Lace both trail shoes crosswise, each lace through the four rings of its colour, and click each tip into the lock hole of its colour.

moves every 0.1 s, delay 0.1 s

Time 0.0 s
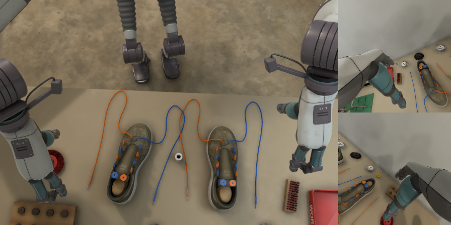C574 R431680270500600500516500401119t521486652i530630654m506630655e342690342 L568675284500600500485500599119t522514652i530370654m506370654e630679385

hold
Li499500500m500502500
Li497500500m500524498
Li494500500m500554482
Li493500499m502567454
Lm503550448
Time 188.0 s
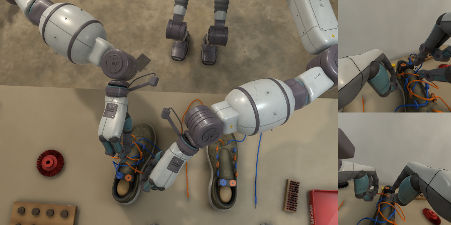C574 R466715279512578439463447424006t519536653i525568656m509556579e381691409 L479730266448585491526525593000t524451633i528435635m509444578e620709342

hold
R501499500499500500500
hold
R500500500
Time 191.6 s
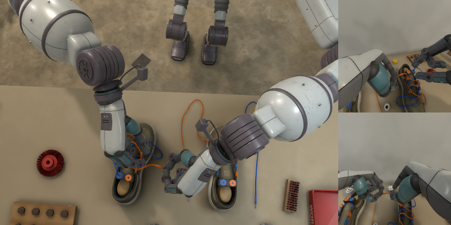C574 R482693275547582466467481408003t521541653i524575655m509554592e387675403 L495708269439576525525489596000t524452633i528435636m509444578e626698344

R509511495 L499500501502500501500
R507510496
R505507497
R503503499
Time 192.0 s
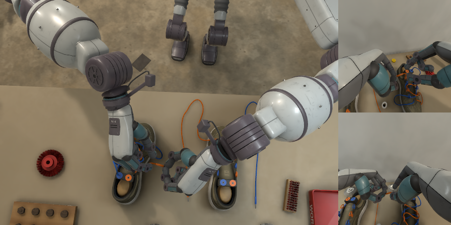C574 R486697273547581466466481408003t521541653i524575655m509554592e389677400 L494708270438574526525487596000t524452633i528435636m509444578e627700344

hold
L500500500
hold
hold
R501501499e501497499
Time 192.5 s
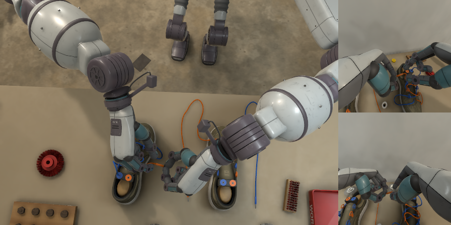C574 R486697273547581466466481408003t521541653i524575655m509554592e389677399 L494708270438574526525487596000t524452633i528435636m509444578e627700344

R502503499500500501500e503497499
R504505498500500502500e503498497
R506507498
R506506497500500501500
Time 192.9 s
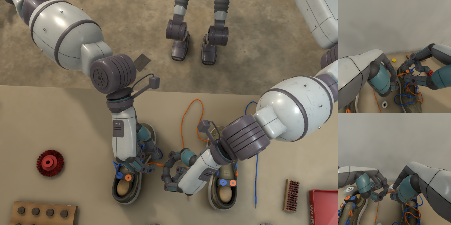C574 R487699273546582466467481408003t521541653i524575655m509554592e390676399 L494708270438574526525487596000t524452633i528435636m509444578e627700344

R505505498 Lt502490494
R503504499500500501500
R501502499
R501501499
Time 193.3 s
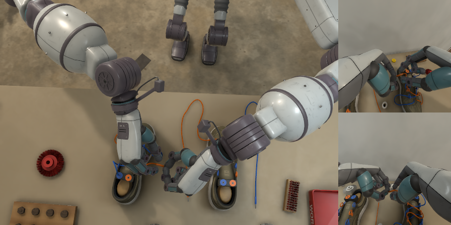C574 R489701272545583466467480408003t521541653i524575655m509554592e392677397 L494708270438574526525487596000t524451633i528435636m509444578e627700344

hold
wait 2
Rt500503500i500498500
Rt500504500i500497500
Rt500504500i500497500
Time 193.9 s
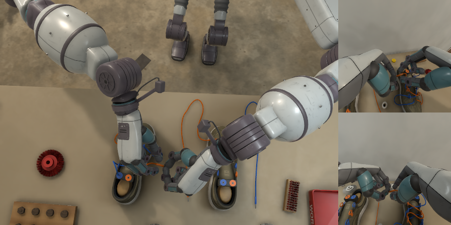C574 R489701272545583466467480408001t521542653i524574655m509554592e392677396 L494708270438574526525487596000t524451633i528435636m509444578e627700344

Rt500504500i500496500
Rt500504500i500496500
Rt500504500i500496500
Rt500499500i500496500
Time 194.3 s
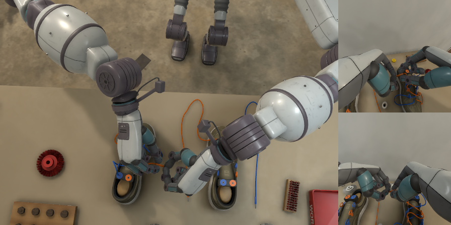C574 R489701272545583466467480408000t521546653i524570655m509554592e392677396 L494708270438574526525487596000t524451633i528435636m509444578e627700344

Rt501503499i501497499
Rt501508497i501493497m500500497
Rt501514496i502488496m500499496
hold
